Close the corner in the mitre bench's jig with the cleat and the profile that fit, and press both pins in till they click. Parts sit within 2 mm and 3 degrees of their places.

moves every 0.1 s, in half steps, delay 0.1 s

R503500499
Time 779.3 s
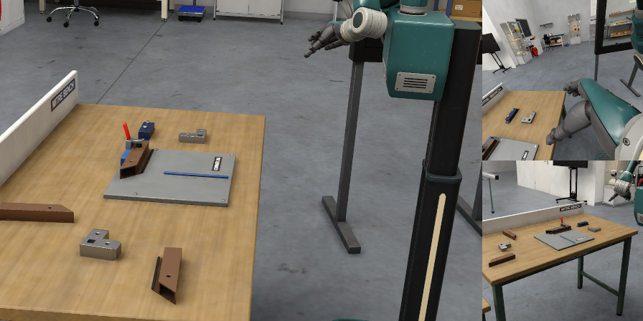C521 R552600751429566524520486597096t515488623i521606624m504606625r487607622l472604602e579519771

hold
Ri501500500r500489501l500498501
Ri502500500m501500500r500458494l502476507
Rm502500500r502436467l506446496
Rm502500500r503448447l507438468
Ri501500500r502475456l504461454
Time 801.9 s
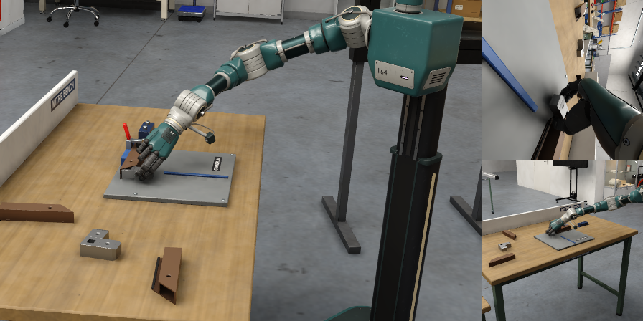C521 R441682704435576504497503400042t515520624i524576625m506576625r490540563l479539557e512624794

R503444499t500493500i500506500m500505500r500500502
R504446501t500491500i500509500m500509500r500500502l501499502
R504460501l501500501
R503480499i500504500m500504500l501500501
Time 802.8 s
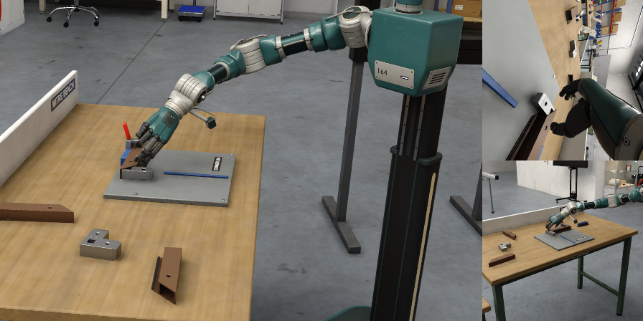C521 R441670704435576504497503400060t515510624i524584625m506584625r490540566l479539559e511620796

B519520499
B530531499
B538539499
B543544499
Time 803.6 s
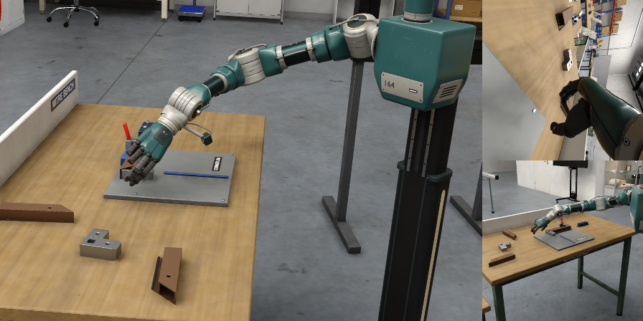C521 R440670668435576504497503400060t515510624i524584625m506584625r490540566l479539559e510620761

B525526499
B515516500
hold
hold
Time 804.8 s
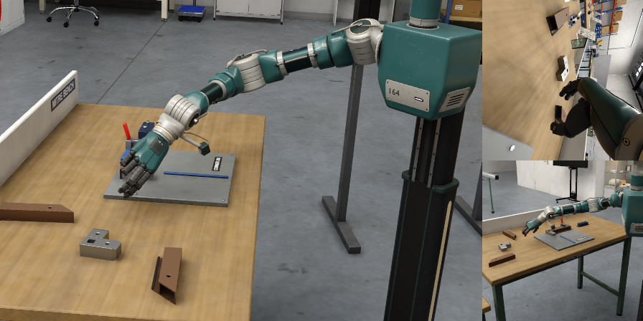C521 R439670653435576504496503400060t515510624i524584625m506584625r490540566l479539559e510620746

R503480499
R503462499
R504444501
R504440501
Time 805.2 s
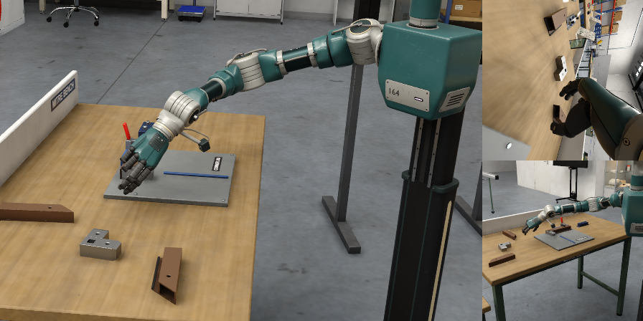C521 R439667653435576504496503400060t515510624i524584625m506584625r490540566l479539559e509619746

R504446501
R504462498
R503480499
hold
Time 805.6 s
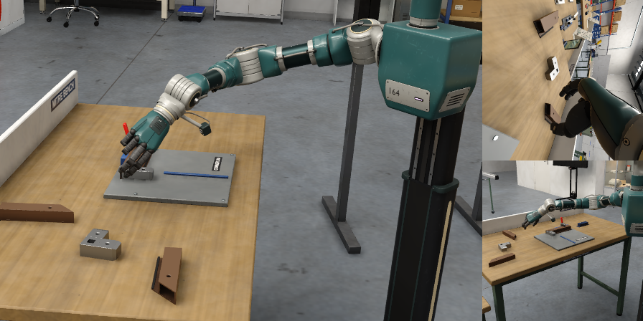C521 R440657653435576504496503400060t515510624i524584625m506584625r490540566l479539559e509615747

hold
hold
R506498499
R507498493502496504500
R511498481508488510500
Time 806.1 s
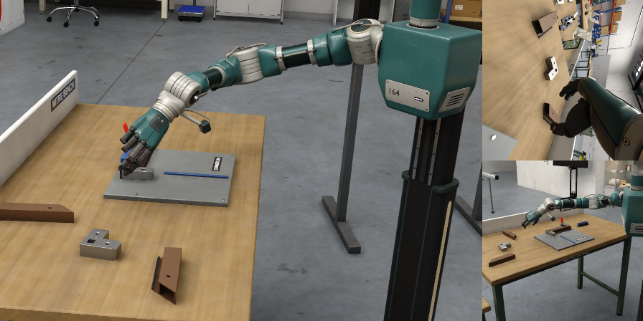C521 R439656653435576505496503400060t515510624i524584625m506584625r490540566l479539559e508615747

R517496465513478516500e493492478
R524496451520468524500e492488470
R530492438525460531500e492490463
R537490428527452538500e492490458
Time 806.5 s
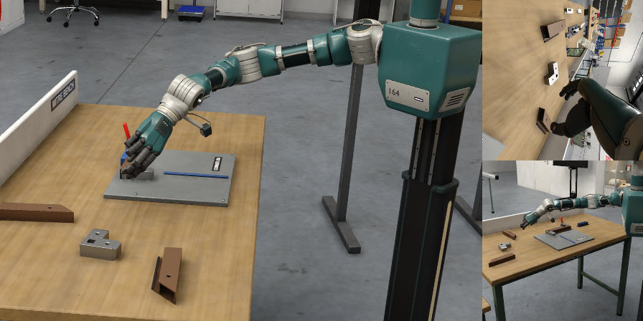C521 R442655645425566500513515402060t515510624i524584625m506584625r490540566l479539559e507613741

R542486417530446545500e491484450
R548482409534440553500
R557476403538436558500
R564474400539432563500e494474438
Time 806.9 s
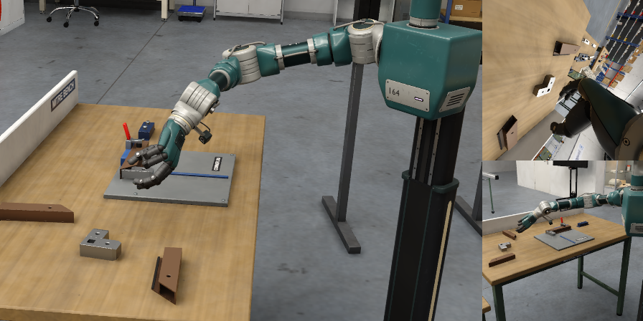C521 R449652629412544482537540416060t515510624i524584625m506584625r490540566l479539559e506611734

R570470398538430568500e497470437
R574468400538430572500e500468437
R580468405539430573500e503466436
R582470413538430575500e503460439
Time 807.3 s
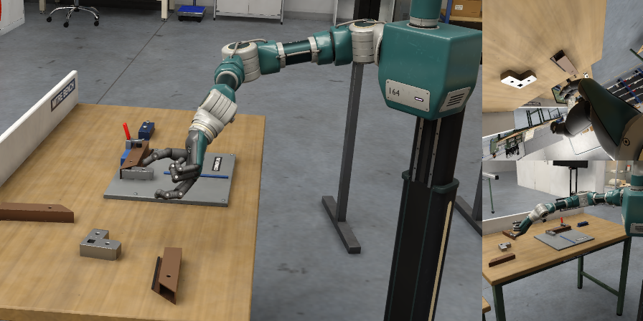C521 R462645607417512446541579454060t515510624i524584625m506584625r490540566l479539559e505605721

R582474420535434573500e506458446
R578478430532438570500e508458450
R574482439530444566500
R567486452526450561500
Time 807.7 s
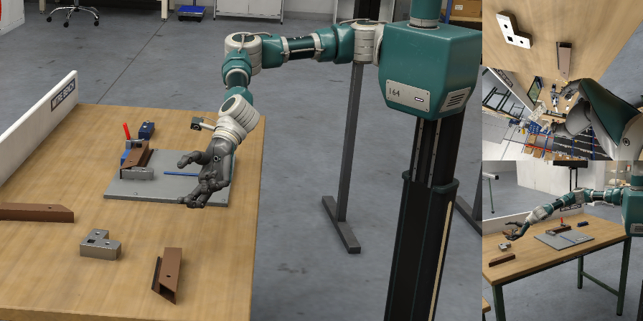C521 R479639589450495413506599491060t515510624i524584625m506584625r490540566l479539559e506597709

R559490463523458552500
R548492472518466544500
R536494479515474535500
R526498486510482524500
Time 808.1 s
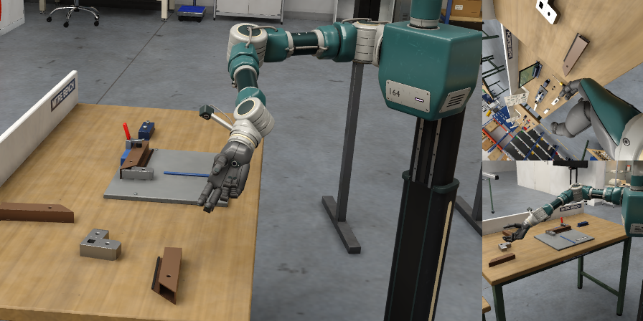C521 R492637580482497402469595503060t515510624i524584625m506584625r490540566l479539559e508591702

R515498493505490513500
hold
hold
hold
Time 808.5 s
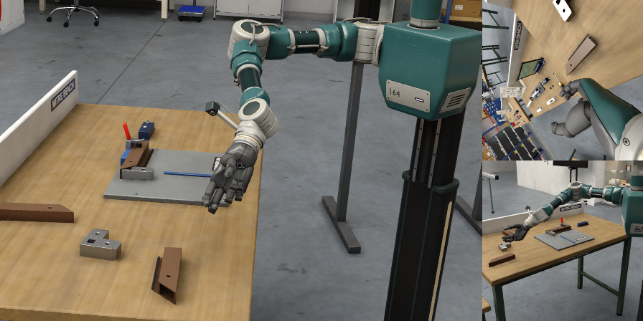C521 R496637578491500400458590504060t515510624i524584625m506584625r490540566l479539559e509588700

hold
hold
R503500499
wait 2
R499508502505496506500
R491516503511492512500
R482520505516488519500
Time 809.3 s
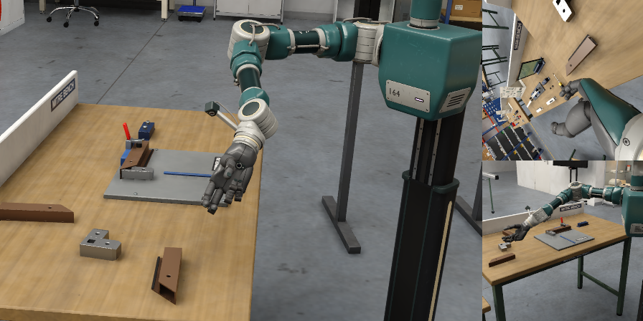C521 R495638578492502400457590505060t515510624i524584625m506584625r490540566l479539559e509588700

R478522507519486522500
R478520507522484525500
R477516506523486526500
R478510504523486526500
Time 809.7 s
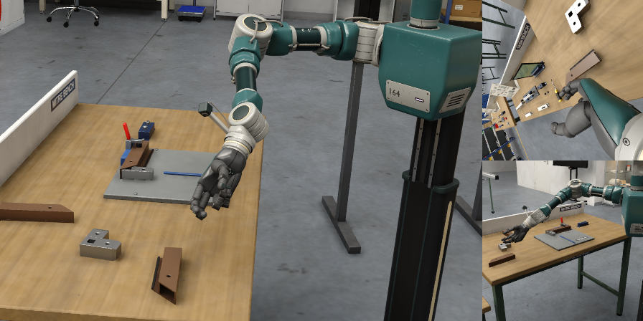C521 R491643579501514401443582511060t515510624i524584625m506584625r490540566l479539559e510584698

R479508505523484526500e509486484
R479504505522484525500e505496489
R480508508522484525500e503504492
R481506506522484527500e504504491
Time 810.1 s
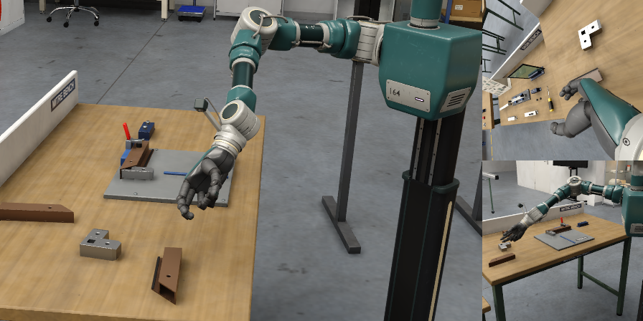C521 R486646580508531405428568516060t515510624i524584625m506584625r490540566l479539559e512580695

R482506505522486527500e504508491
R485506504523486526500e506504487
R484506506522484525500e504506491
R484506506522484525500e504508491
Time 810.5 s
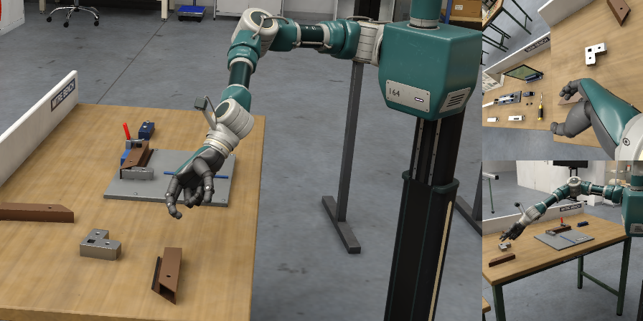C521 R481648582511547412415550517060t515510624i524584625m506584625r490540566l479539559e513580693

R484510506523486526500e506510487
R486512503523486526500e507516483
R486516503522484527500e506518487
R486522503521484526500e508518481
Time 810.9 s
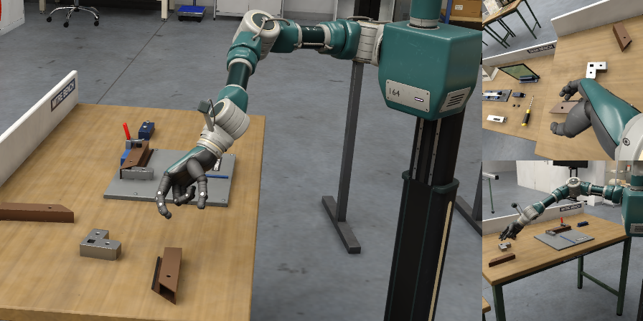C521 R477651583510563423406532513060t515510624i524584625m506584625r490540566l479539559e514582691

R488530504522484525500e509524477
R489540502522486525500e510536482
R491552503522486525500e509548480
R493566503519488522500
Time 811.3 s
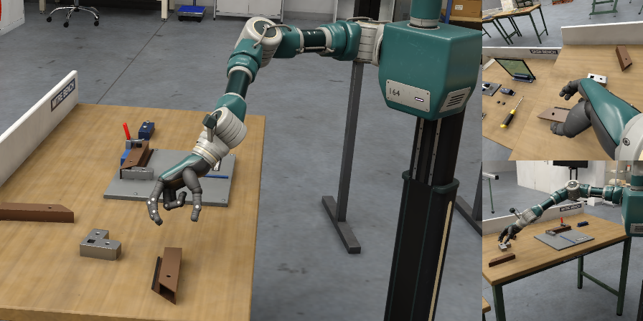C521 R473658584506576435401513505060t515510624i524584625m506584625r490540566l479539559e515586688

R496570502515490517500e512572486
R501560503e508572496
R502542504502500504500
R503520502
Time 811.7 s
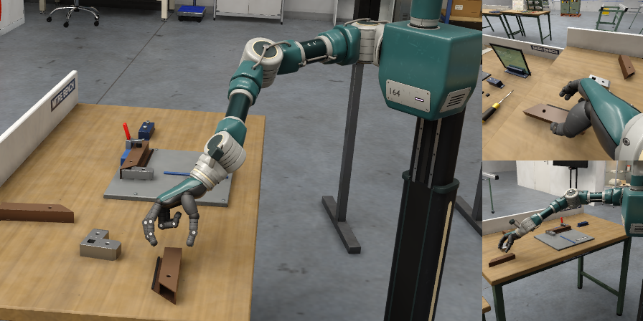C521 R472671585502583444400501498060t515510624i524584625m506584625r490540566l479539559e517598686

hold
R504500501500500500500
hold
hold
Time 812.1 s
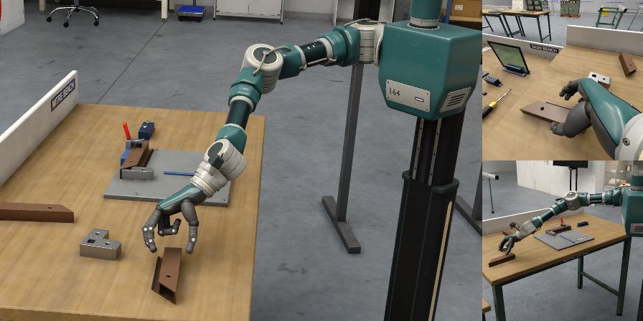C521 R472674585501583444400500498060t515510624i524584625m506584625r490540566l479539559e517601686

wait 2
R503514495
R502530489t500502500i500498500m500498500
R503540488t500506500r500500499
R502538489t500504500i500498500r501500500
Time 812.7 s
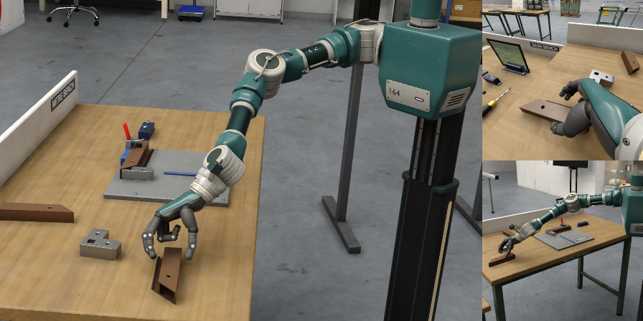C521 R472680583501583444400500498057t515511624i524583625m506583625r490540566l479539559e520605682

R503532495t500504500i500495500m500495500
R506524499t500504500i500497500m500497500r500499500
Rt501515498i499492499m500493499r499500498l500500498
R506506502t500500501i500499500m500499500r499500500l500500501
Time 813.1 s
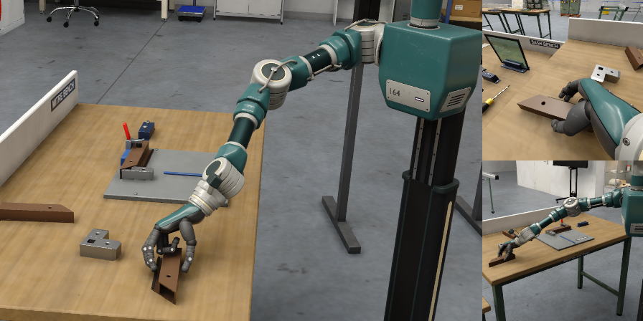C521 R472684582501583444400500498048t515516624i524579625m506579625r490540566l479539559e523609680

R504506501500500500500t500508499i500494500m500495499r500501499l500500499
Rt499496501i500499501m500499501r500500501l500500501
Ri500496500m500496500r500500501
Ri500495500m500496501
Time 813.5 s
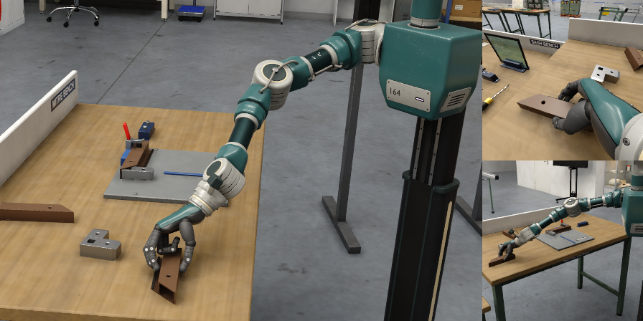C521 R472684582501583445400499498040t515520624i523575625m506575625r490540565l479539559e523609680

Rm500496500
Ri500495500m500496500
Ri500501500m500498500
Rt501509499i500497499m500497499r500500499
Rt502520496i499492498m500492497r500500497l500500498
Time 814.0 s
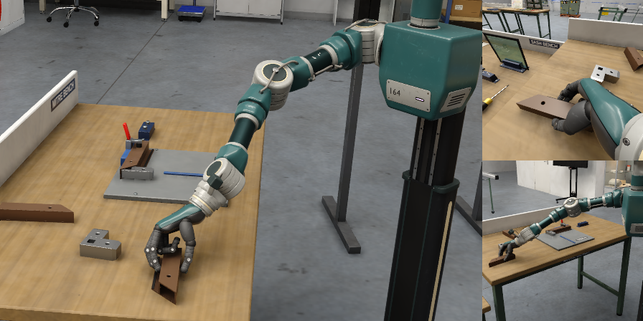C521 R472684582500583445400499499039t515517625i524571626m506571625r490540566l479539559e524609679

Rt503530491i498486496m500487495
Rt502530491i498485496m499486495r500500497l500500497
Rt502530490i498484496m499485495r500500497
Rl501501498
Ri499484496r500500497l501501498
Rl500501498
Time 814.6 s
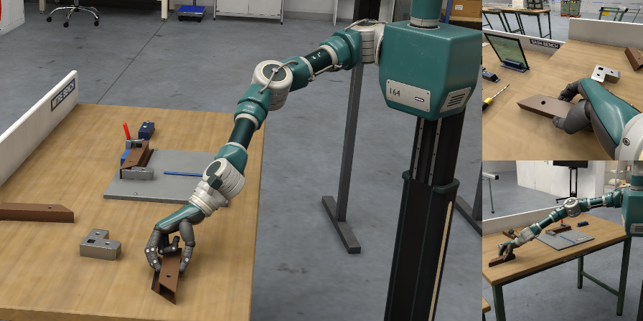C521 R472684582501583445400499498032t515522624i523569625m506570625r490540561l479540555e523609680

Rr500500497l500500498
R505502503
R506486512498506499500r500501498l500501498
R506468526498512499500
R507460553499520502500t502527492i498486496m500487495r500501498
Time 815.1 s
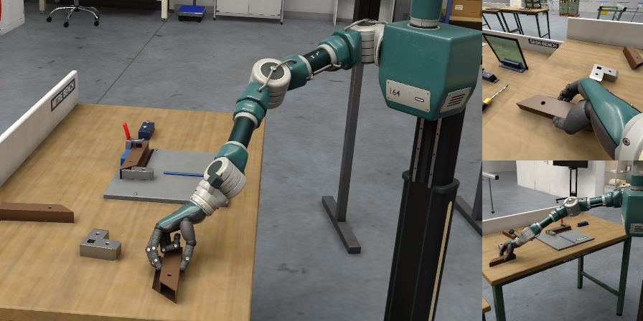C521 R472682584499583444400500502032t515522624i524569625m506570625r490541558l479541552e520606682

R509470579500530500500t503528491i498485496m500486495r499501499l500501499
R510482592500534500500t503530491i498484496m500485495
R510490592500536500500t503530490r499501499
R510494592500536500500r500502499
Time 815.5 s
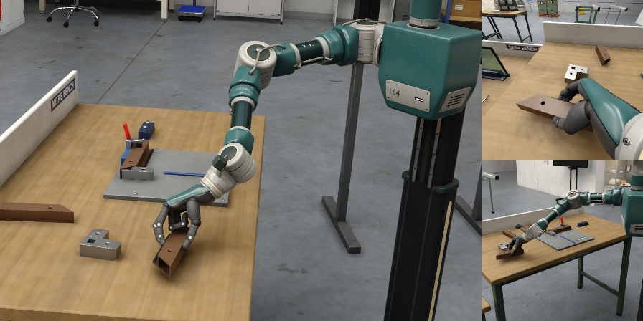C521 R472678600487583445402499521032t515522624i524569625m507570625r490541557l478542551e514600691

R511496590500536500500
R508496591500536500500
R508496591501538498500
R508496591501538498500
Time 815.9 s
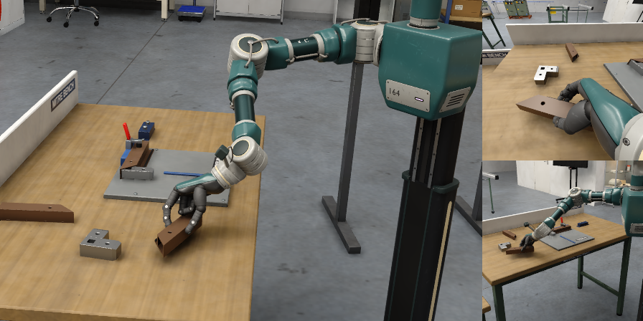C521 R473677619474582450411499546032t515522624i524569625m507570625r490543556l478542551e509598701

R509494589500536500500
R508496591500536500500e490496532
R508496591501538498500
R508496591503538499500
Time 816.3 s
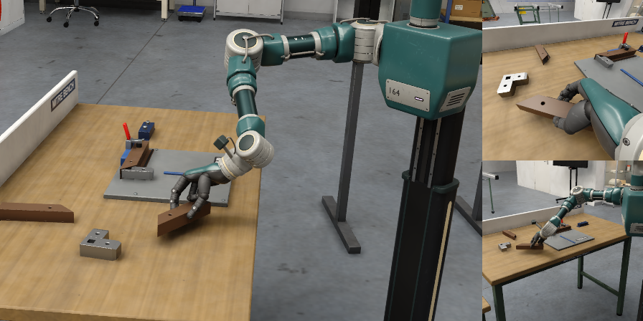C521 R474677638462582458426500567032t515522624i524569625m507570625r490543556l478542551e506597710

R508496591503538499500
R508496591500536500500
R508496591500536500500
R508498591501538498500
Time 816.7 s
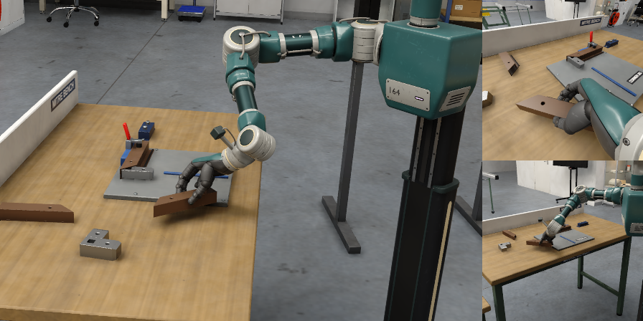C521 R475676657452582469446500584032t515522624i524569625m507570625r490543556l478542551e505597718

R507496589501538498500
R507496589500538500500
R507496589502536501500
R508498588502536501500
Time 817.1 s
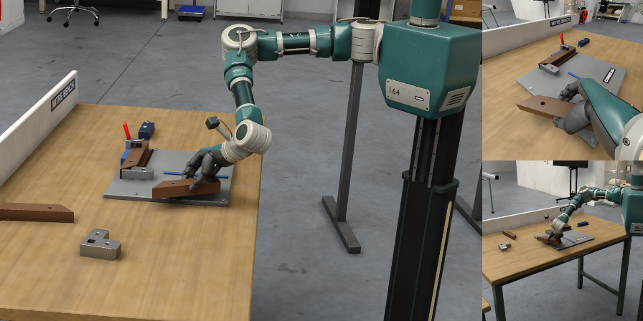C521 R476675676446582483470500595032t515522624i524569625m507570625r490543556l478542551e504597728

R508498588500536500500
R507498585501536498500
R506500579501534498500
R505508557500524500500t504530490
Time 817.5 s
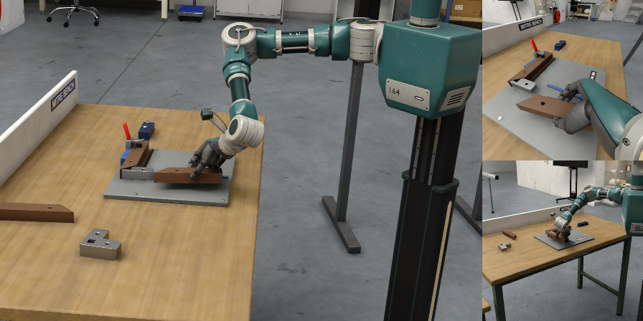C521 R477675695444583498495499600032t515522624i524569625m507570625r490543556l478542551e504598738

R505516532500514500500
R504514512
hold
R503500499
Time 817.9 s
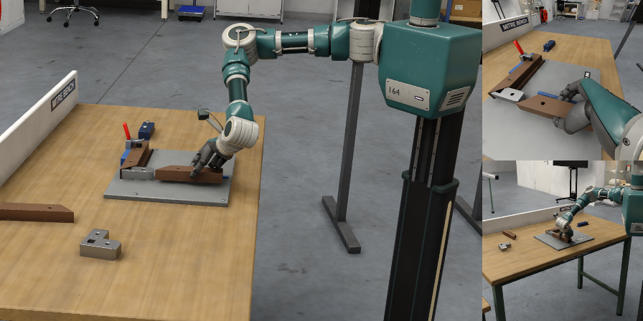C521 R477678701444583503504499600032t515522624i524569625m507570625r490543556l478542551e504599742

hold
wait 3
R500502500502502501500
R494508501503506499500
R490508500
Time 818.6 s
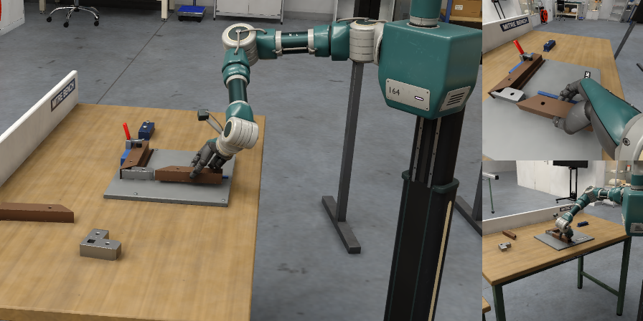C521 R477678701444583504504499600032t515522624i524569625m507570625r490543556l478542551e504600742

R487504501
R484498501e498492499
R483498503
R479498502
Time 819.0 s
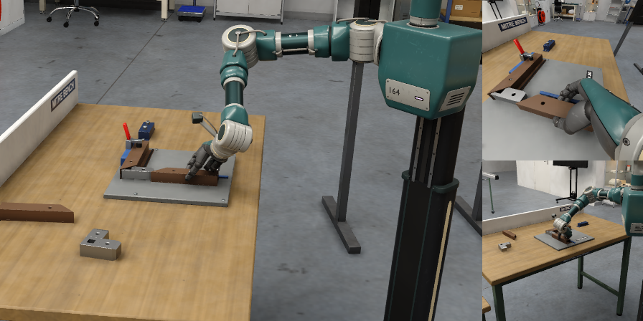C521 R473680702444583506507498600032t515522624i524569625m507570625r490543556l478542551e504600740

R476498503
R472498502499500502500
R469498503
R467498502
